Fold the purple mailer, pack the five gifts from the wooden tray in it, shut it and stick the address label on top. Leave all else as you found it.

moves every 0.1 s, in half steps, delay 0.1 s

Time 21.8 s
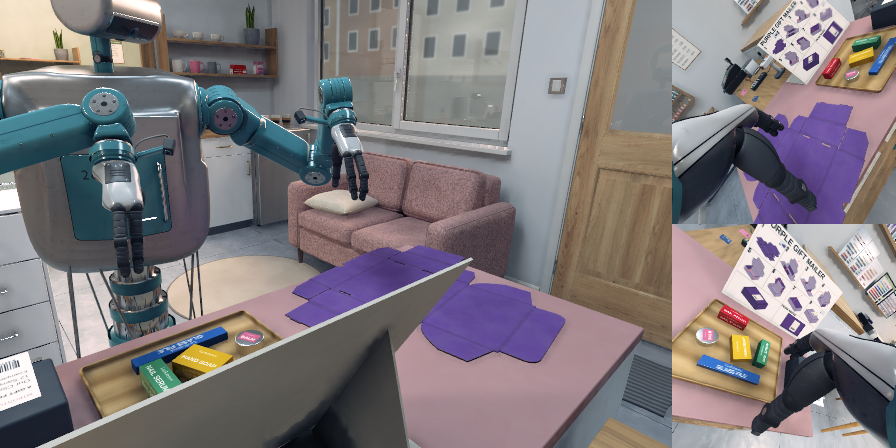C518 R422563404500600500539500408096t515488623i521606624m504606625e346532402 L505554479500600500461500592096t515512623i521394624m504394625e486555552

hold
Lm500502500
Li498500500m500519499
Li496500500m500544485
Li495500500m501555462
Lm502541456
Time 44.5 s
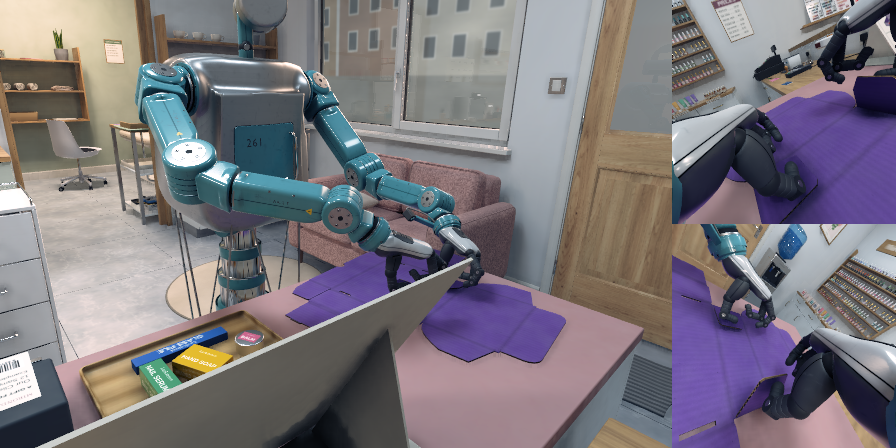C518 R540593434524597503597476499020t520523605i517574608m506543574e435539441 L565603459483589459440523576024t518481606i517426608m506456574e520560558

R532524523529532492500t498498501
R526532517528530494500
R519536512526530493500t498498501
R512536507524530494500
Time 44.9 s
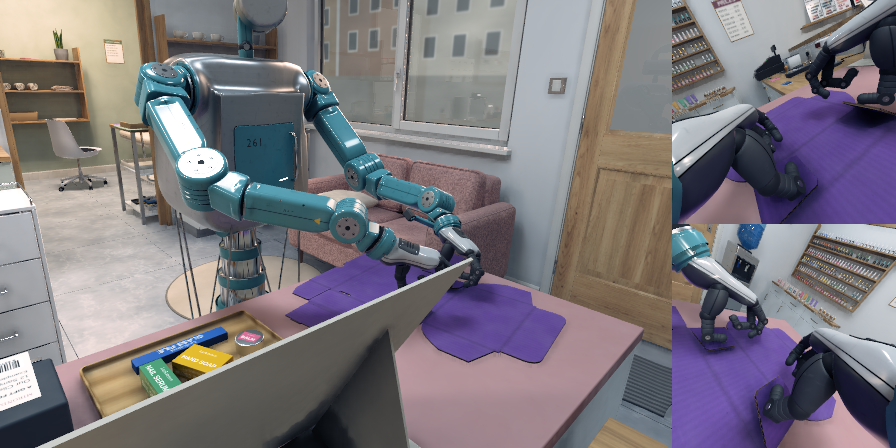C518 R546598440533593518591474469023t517521606i517574608m506543574e439545448 L565603459483589459440523576024t518481606i517426608m506456574e520560558

R508534501521526495500
R507530498514516497500
R505524498
R503514499
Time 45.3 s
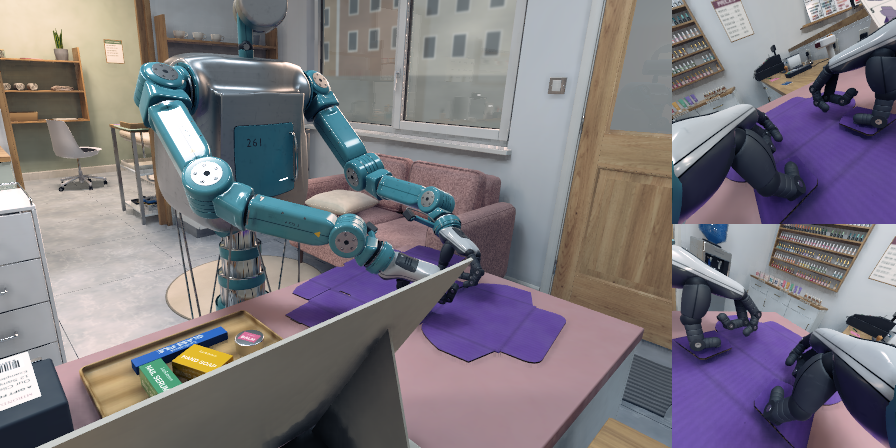C518 R548603441537590524586476455024t516520606i517574608m506543574e440549451 L564603459483589459440524576024t518480606i517426608m506456574e520560558

R501512498
Lt497502503
hold
R501508496 L496524500
R501488498t500499501 L500498504
R501464498 L506468511501504498500
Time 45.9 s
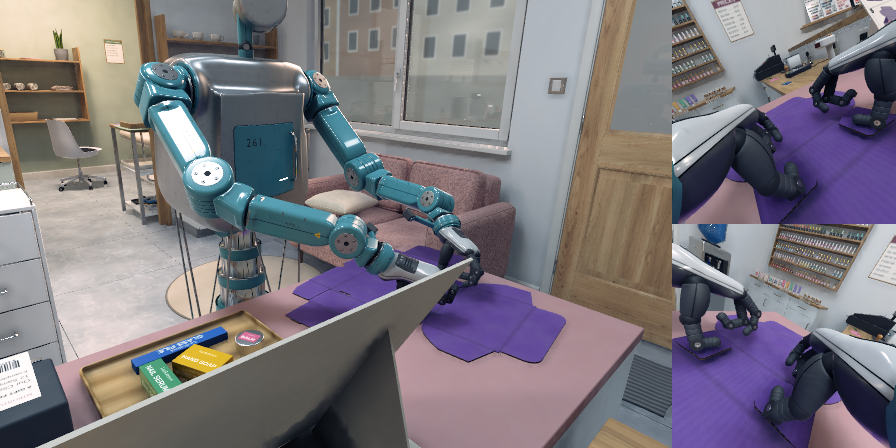C518 R547603441537590524586477455024t517520607i517574608m506543574e439549451 L564603460482590460440523577023t517480608i517426608m506456574e520561558

R499440504t500499500 L517438522502512490500e535492536
R489430511 L523422535503522482500t500500499e553480545
R470440527 L525432557507532477500t501499498
R448456544t500501500 L517448576510540474500
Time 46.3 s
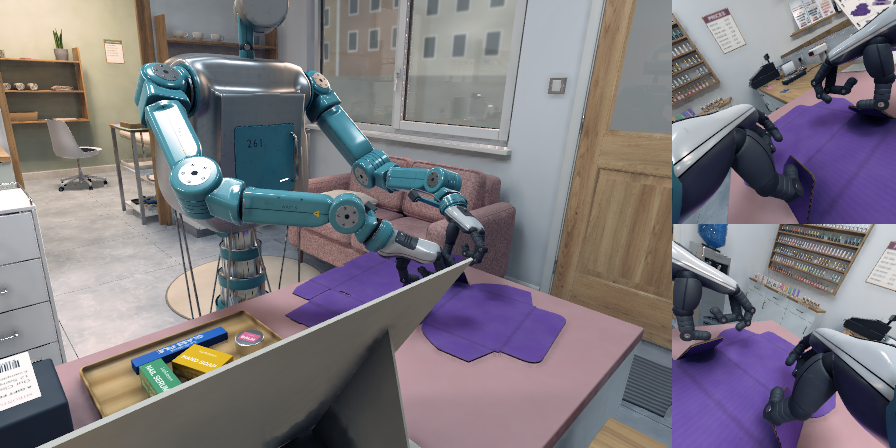C518 R546591442537590523586476455025t517519607i517574608m506543574e436548447 L568590466486592463451526583025t515482609i517426608m506456574e527559564

R433476560502500501500e435522485 L486482591511540478500t501499498
R430498569505500504500 L452514599510536487500
R433520572506500507500 L434532603510532491500
R435534571508500507500 L432536602510532491500
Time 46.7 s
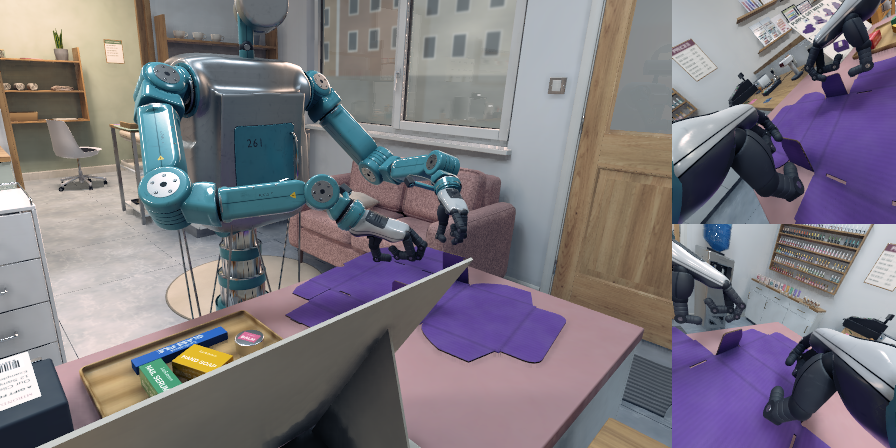C518 R530588457536590525586479454024t517520607i517574608m506543574e420554445 L561589488492596474481524595024t516480606i517426608m506456574e531561587

R435540571507498509500 L432538600510532491500
R439540568507498509500 L432536600510532491500
R445538564507498509500 L435534593510532491500
R451534554507500509500e469516514 L444530583512532492500
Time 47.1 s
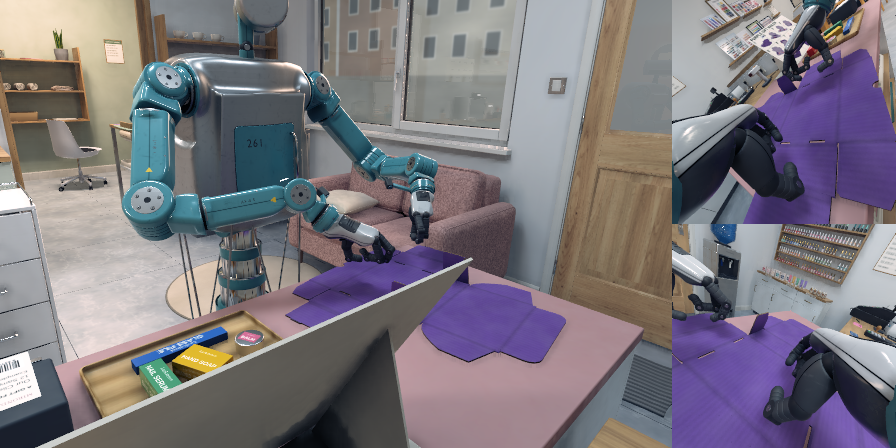C518 R518595470531590529587485453024t517520607i517574608m506543574e412560448 L549596507494598481502519598024t516480606i517426608m506456574e529562603

R462526541507500509500e480510507 L456524562512532492500
R476516529506500507500e490506505 L470516542510530491500
R488510515e495504502 L486508520506520496500
hold
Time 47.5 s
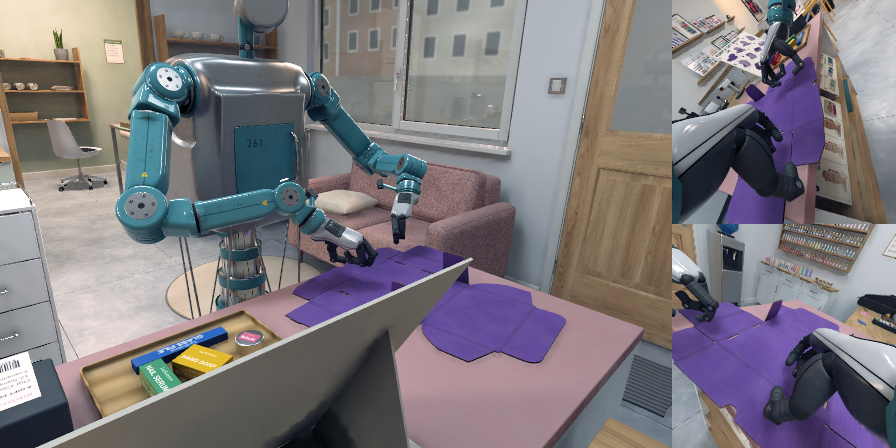C518 R511599479526591533588492453024t517520607i517574608m506543574e407563450 L541600519497599489525511596024t516480606i517426608m506456574e528559614

L499502502502502501500
hold
R500500500502500501500
hold
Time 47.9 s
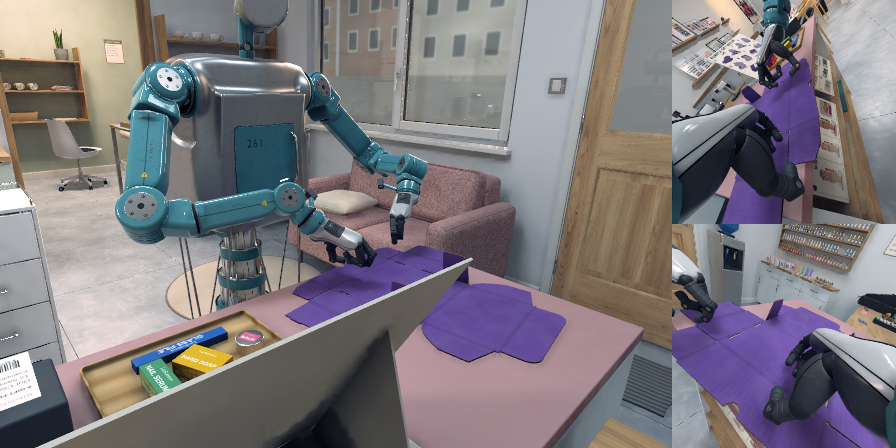C518 R511600479526591533588492453024t517520607i517574608m506543574e407563450 L541601519497599490526510596024t516480606i517426608m506456574e529559614

hold
L498500499
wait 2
L500500500
hold
R500508500500498500500 L499502502
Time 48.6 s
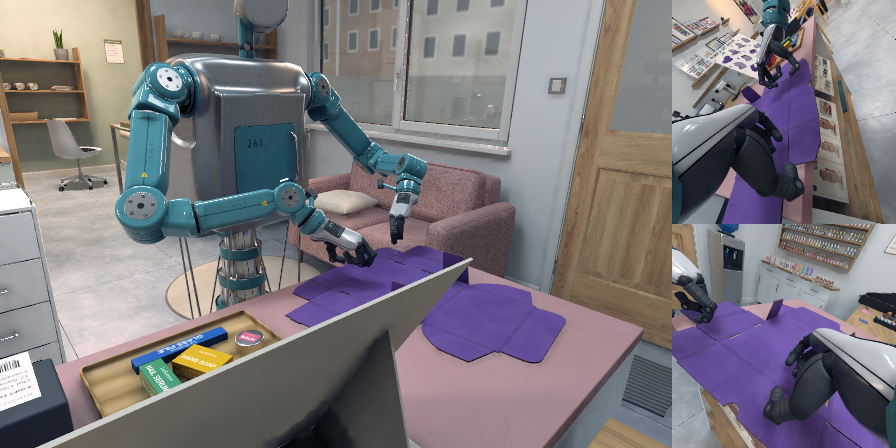C518 R511600479526590534588493453024t517520607i517574608m506543574e407563450 L540600519497599490526510596024t516480606i517426608m506456574e529559614

R499520497 L500510504497498501500
R499528497500498500500 L500516504496498500500
R498530499 L499518502
R500528500 L500518500
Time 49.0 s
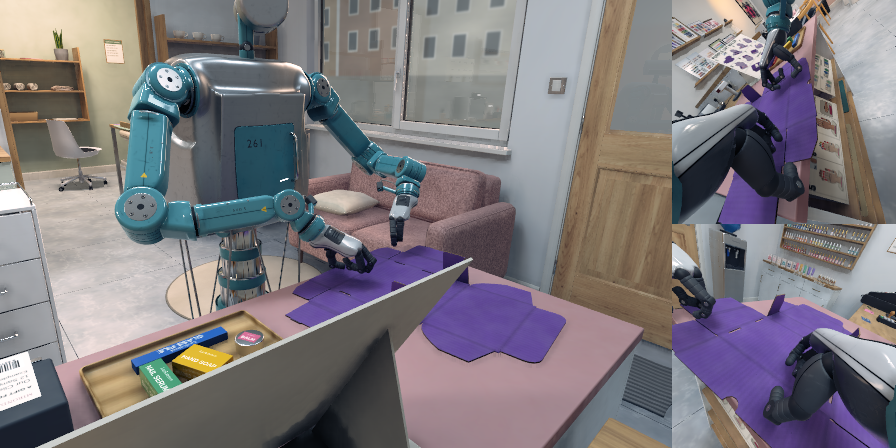C518 R511604478525591534588493454024t517520607i517574608m506543574e407563451 L540603520497599488525512596024t516480606i517426608m506456574e528559615

R500524500 L500518500
R500518500 L499518497
R500522500 L498516495
R500524500 L497510492
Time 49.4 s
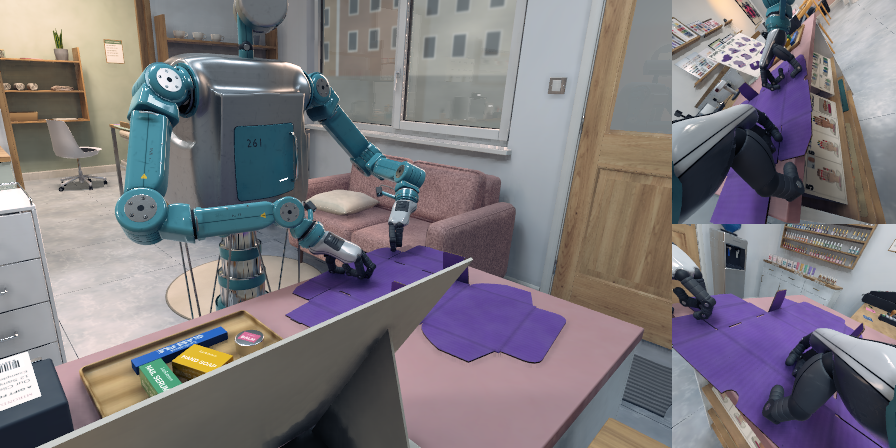C518 R510607478525590535589493454023t518520606i517574608m506543574e406564452 L540606520497599488525512596024t516480606i517426608m506456574e526560615

L493506491
L492504488
Rt497499502 L492502488
L494502489
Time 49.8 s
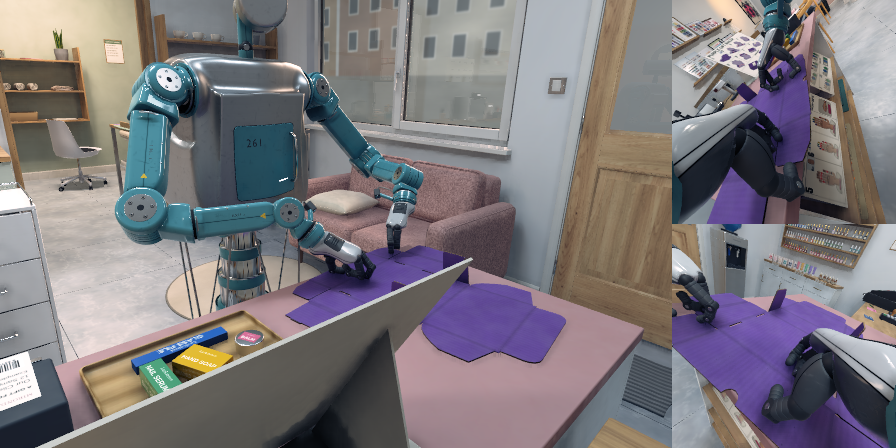C518 R510607478525590535589493454023t519520605i517574608m506543574e406564452 L538607518497599488525512596024t516481606i517426608m506456574e526561613

Rt496498502 L495502491
L495500491
Rt496498502 L495496491t502498500
L495492491t502498500
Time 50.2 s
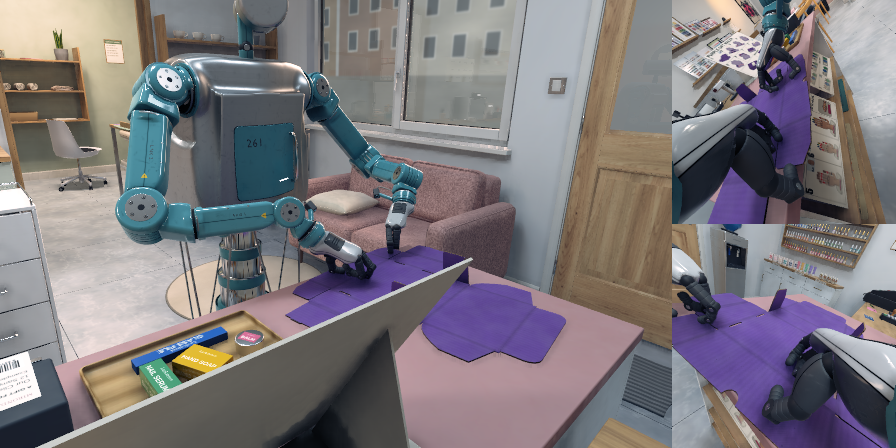C518 R510607478525590535589493454024t518520606i517574608m506543574e406564452 L538607517497599489525512596026t515482607i517426608m506456574e526562613

Rt495499502 L497488492502500501500
L495484490t503496499
L494482489
L492480488502500501500t503495498
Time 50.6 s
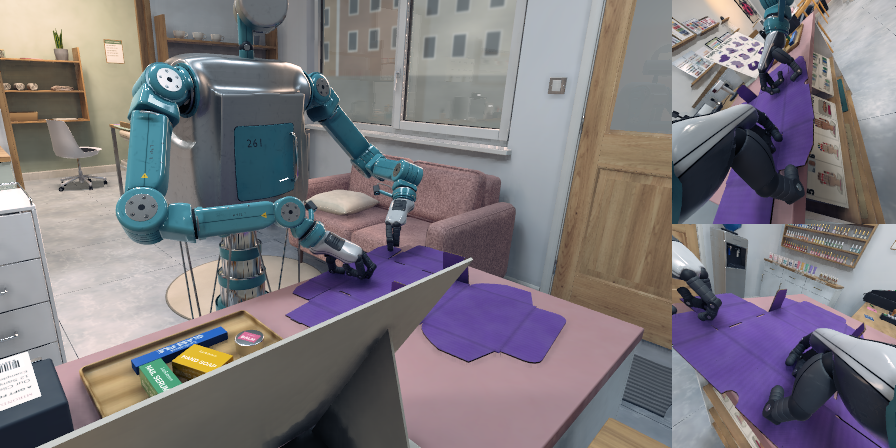C518 R511607478525590535589493454024t517520606i517574608m506543574e407564452 L538604517498599490525510596027t515483608i517426608m506456574e527561612

Rt495499503 L489478485
L488478482504498501500t503494497
L487478480503494503500t503493497
Rt495499503 L484478474502488505500t504493497
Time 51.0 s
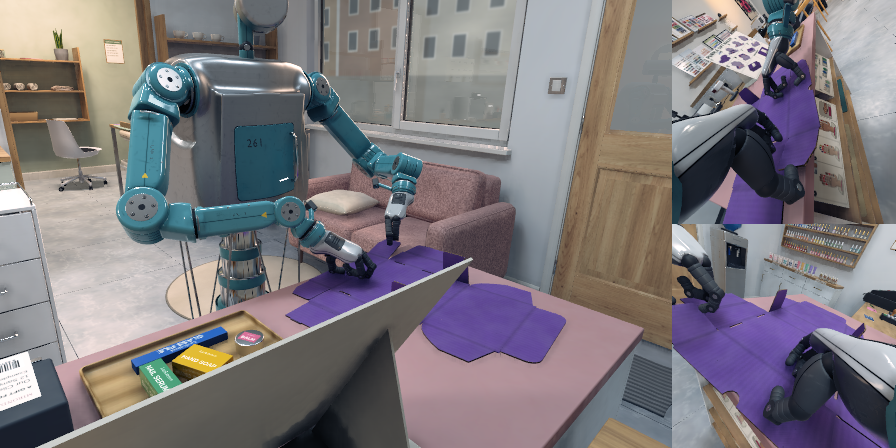C518 R511606478525590535589493454024t516520606i517574608m506543574e407564452 L537599516498600492525508597026t516483607i517426608m506456574e528560611

L481480471501480509500
L480482469499474513500t504494498
Rt496498503 L478488463498472516500
L479498461495468517500t502497500
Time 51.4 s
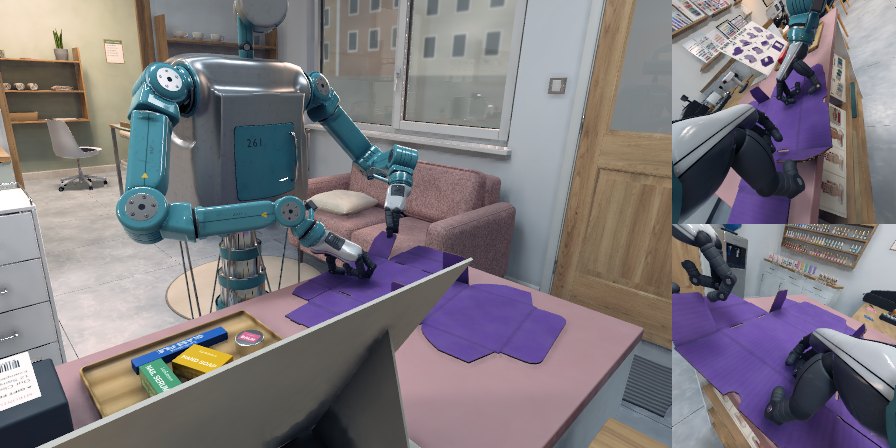C518 R511606478525590535589493454023t516520606i517574608m506543574e407564452 L533592510491599492507509599020t519477604i517426608m506456574e528562606

Rt497498503 L477510461491464518500t500499501
L477520461490464520500t498501502
Rt497498504 L479524461493464519500t497503503
L481514462495464517500t497503502
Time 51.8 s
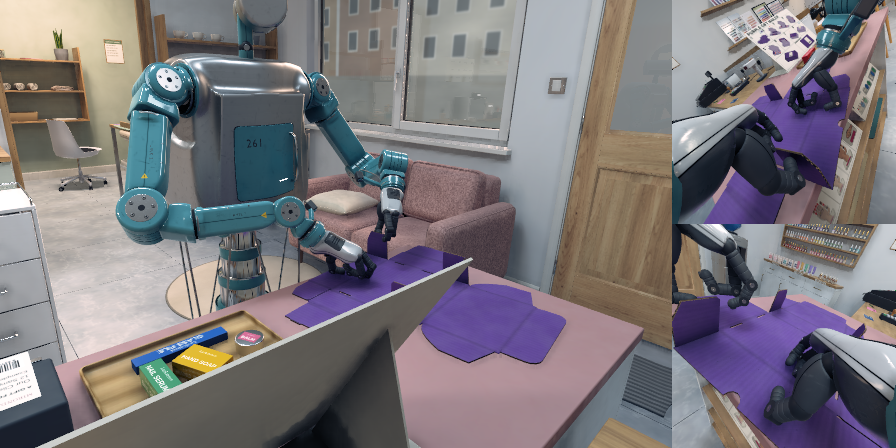C518 R511606478525590535589494454023t516520606i517574608m506543574e407564451 L528594502481597483480513597021t519477605i517426608m506456574e520569602

Rt496498504 L480518464497464518500t498503502
L482526469498464516500t498502501
L486532475498464516500t499502501
L492534482498466516500t499501500
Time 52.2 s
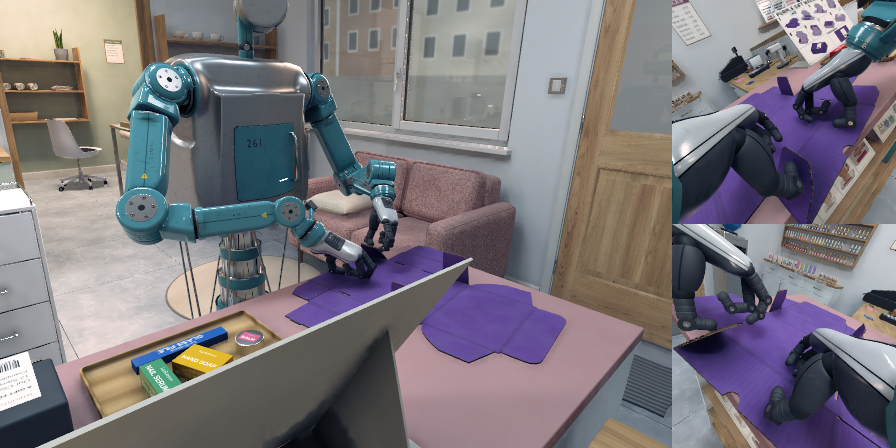C518 R511606478525590535589493454024t516520606i517574608m506543574e407564451 L524598496475594476456511589023t516480607i517426608m506456574e512574598

Rt497498503 L496532488498468516500t500501500
L500532494497476512500
L501534498
L501528498
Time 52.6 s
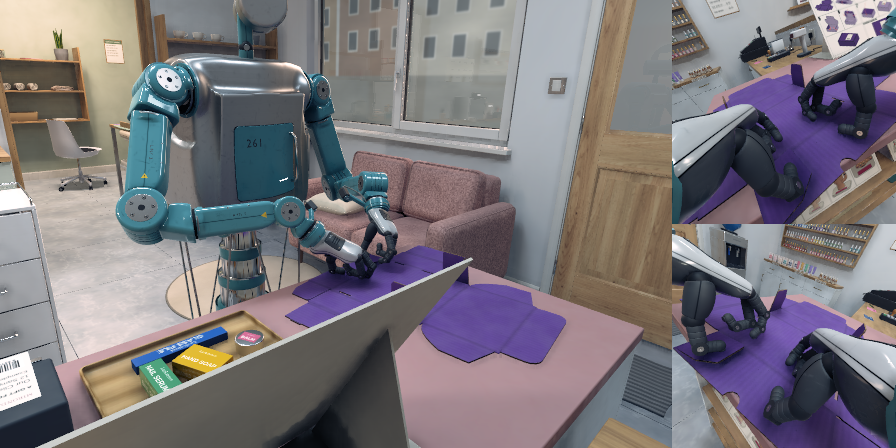C518 R511606478525590535589493454024t516520606i517574608m506543574e407564451 L523604493471590468438507578024t516481606i517426608m506456574e502578596

Rt498497503 L500524500
Lt499501501
L499522497
Rt498497504
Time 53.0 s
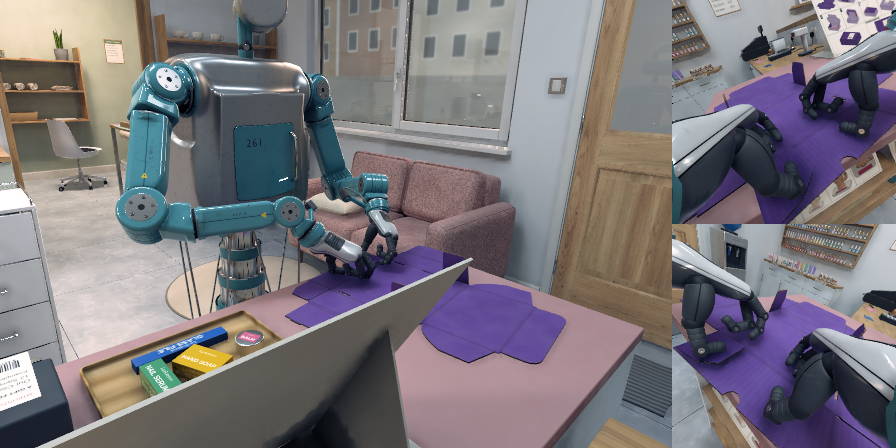C518 R511606478525590535589493454023t517520606i517574608m506543574e407564451 L523605494470590469438507578024t518480606i517426608m506456574e502578596

R494512498
R487490489
R479474477496492499500
R472468467488478497500t499498500
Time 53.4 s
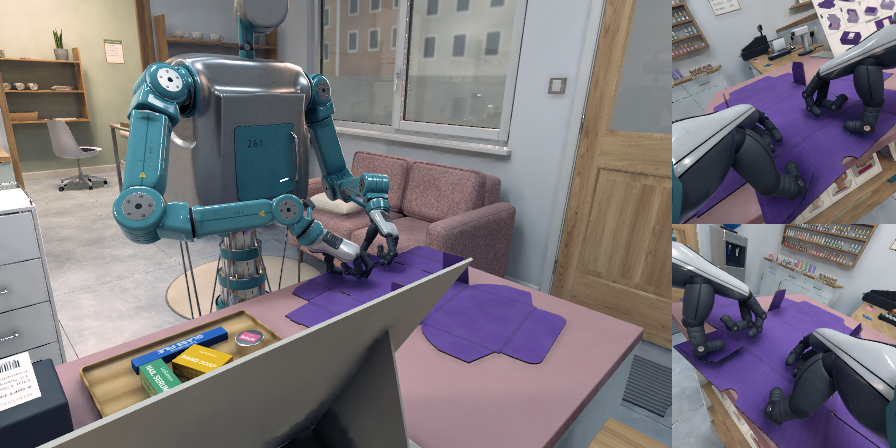C518 R509605477524591534589494455025t515518610i517574608m506543574e406563451 L524605494470590469438506578024t519480606i517426608m506456574e502578596

R465478463481464499500t501501497
R462490459479456498500 Lt498501502
R459498456477454497500t501502498
R457502455477452499500 Lt497501502
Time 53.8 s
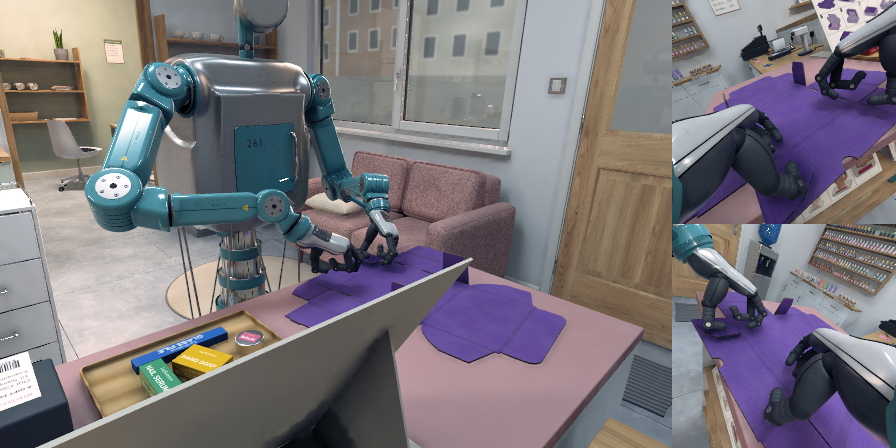C518 R499601467516595525598487486025t516519607i517574608m506543574e398550438 L523605494470590469438507578024t519480606i517426608m506456574e502578596

R457500455477452499500t500501499
R457500455477454499500
R459502458477454499500
R462504461477452499500
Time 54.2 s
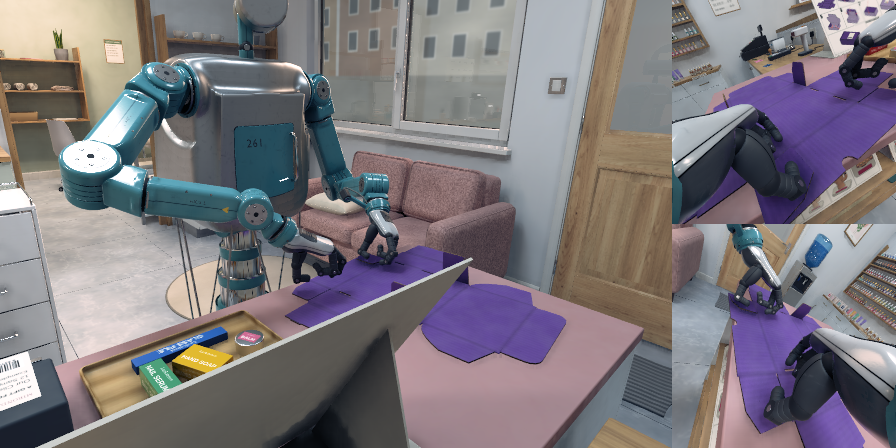C518 R490601458511599512596487523023t516520606i517574608m506543574e394537431 L523605494470590469438507578024t518481606i517426608m506456574e502578596

R471514469481460499500
R480532479490476498500
R489536489496490499500e502504501 Lt497500502
R499526497 Lt496500502
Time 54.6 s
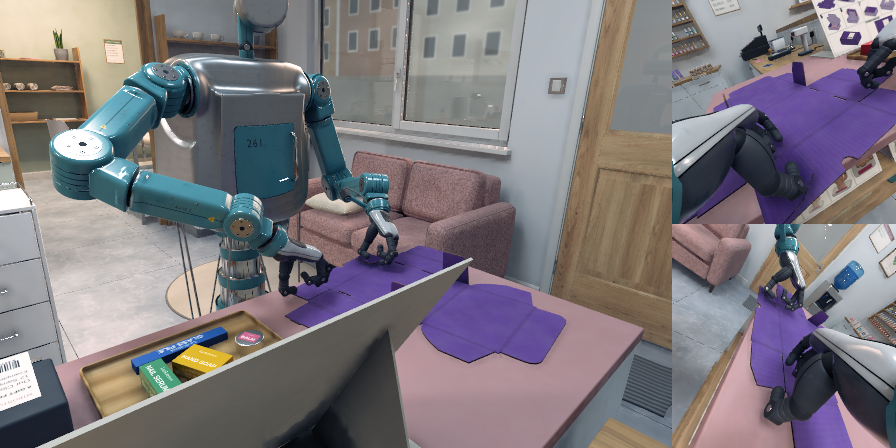C518 R485605453511599505590488542023t516520606i517574608m506543574e393535430 L523605494470590469438506578024t518481606i517426608m506456574e502578596

R507512503
R509506510
R511504511
R511502511
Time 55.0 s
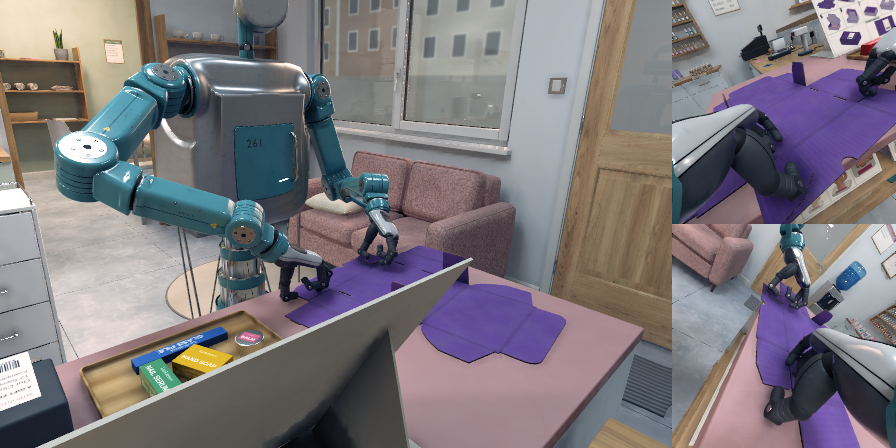C518 R486607454511599505590489543024t516520606i517574608m506543574e395536431 L523605494470590469438506578024t518480606i517426608m506456574e502578596

R512500509
Rt501501500 Lt497500503
R510498508
R508496507
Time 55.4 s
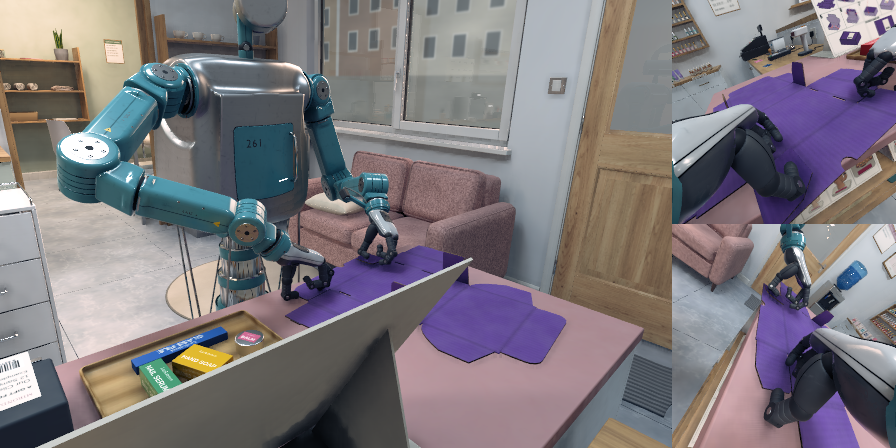C518 R486607455510599504590489543026t515518607i517574608m506543574e395536431 L523605494470590469438506578024t517481606i517426608m506456574e502578596

R508492507t502503499
R510488506500500500500t503504498
R512484509499500502500
R511482511t504505497
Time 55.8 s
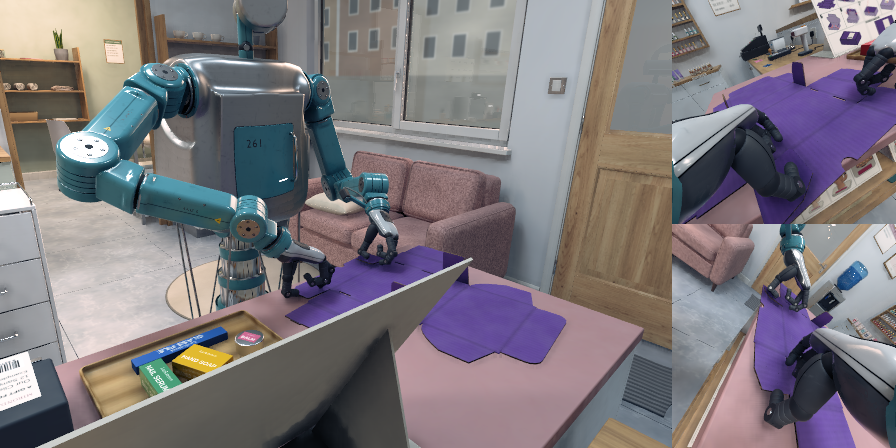C518 R487605455509600503590490543027t515517608i517574608m506543574e395535430 L523604494470590469438506578024t517481606i517426608m506456574e502578596

R513480511502500501500t504506497
R516478515501500503500
R519478518501502503500t504507497
R522478521503506503500t504507496 Lt498499503
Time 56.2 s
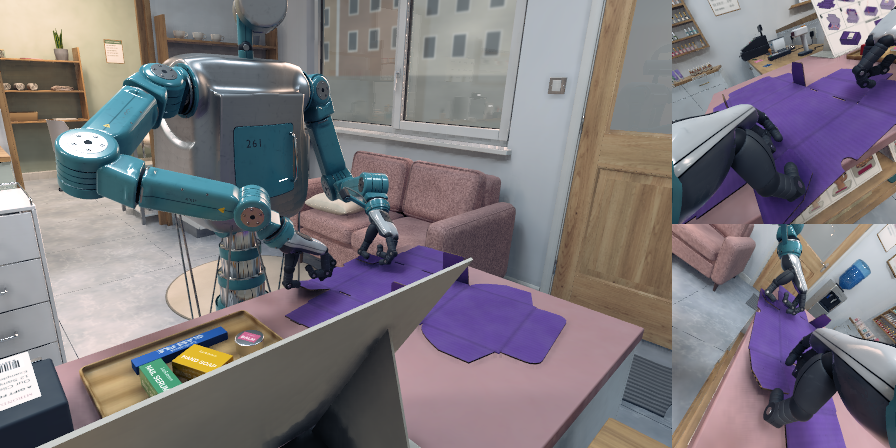C518 R488600457508600504590491543023t517520606i517574608m506543574e397534430 L523604494470590469438506578024t517481606i517426608m506456574e502578596

R518480514505514504500t501502499
R517476511507520503500t498497501
R520478514512524503500t497496502
R524482516514528501500
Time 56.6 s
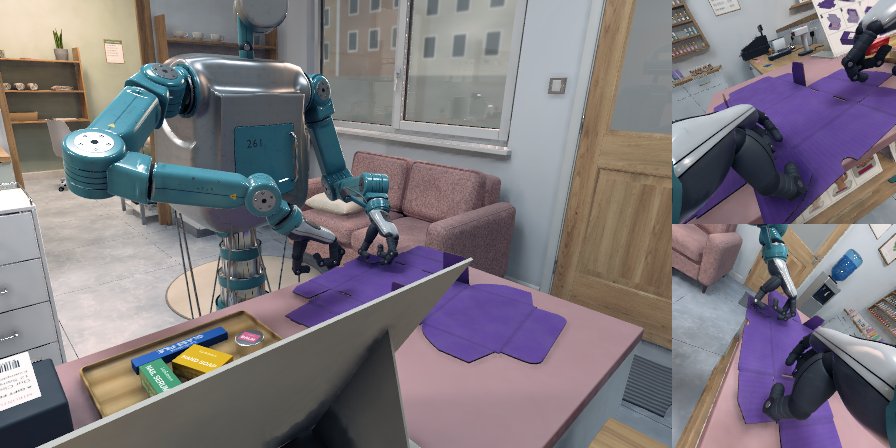C518 R492595460506600507594492533022t518522605i517574608m506543574e399534430 L523604494470590469438507578024t518481606i517426608m506456574e502578596

R527488519516530498500
R530496523517534494500
R532504528519536495500
R532510528520536497500
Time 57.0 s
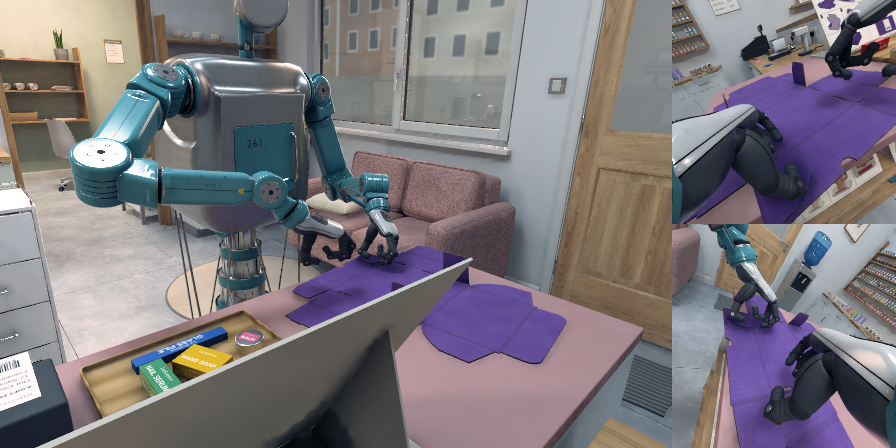C518 R497593466511598517599488508023t516520606i517574608m506543574e400538431 L523604494470590469438506578024t518481606i517426608m506456574e502578596

R532514528520534499500
R529520524517534500500
R526528521517536500500
R521534517517536500500
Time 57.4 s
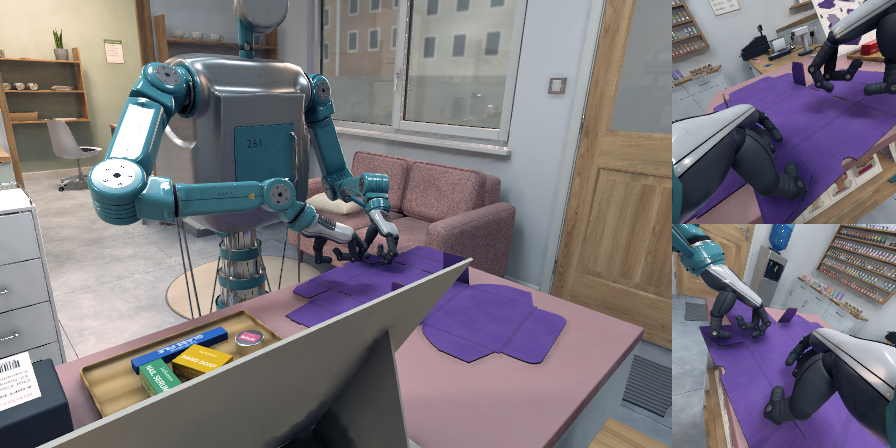C518 R505597472518594528597488477024t516520606i517574608m506543574e404551439 L523604494470590469438506578024t518481606i517426608m506456574e502578596

R515536510517534500500
R509534504517532500500
R506528502513524501500
R502524501e499512513 Lt498499503
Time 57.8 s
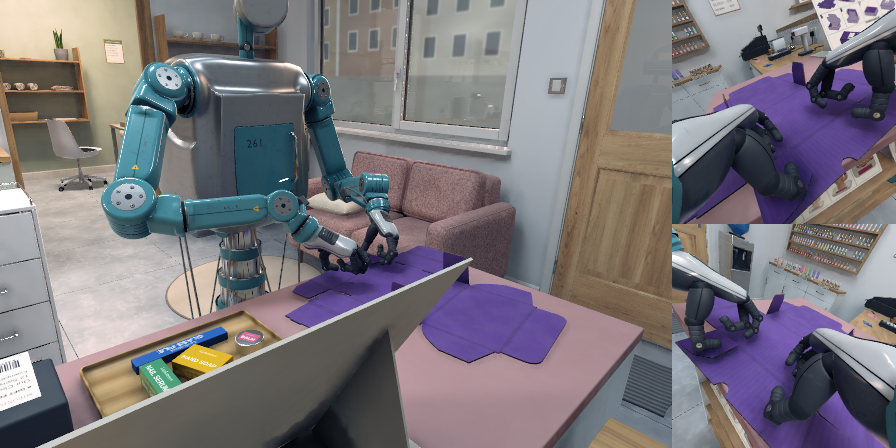C518 R507604475525591535589493455024t516520606i517574608m506543574e404559446 L523604494470590469438506578024t518481606i517426608m506456574e502578596

R503518499e500502504
R501510498e499500502
hold
hold
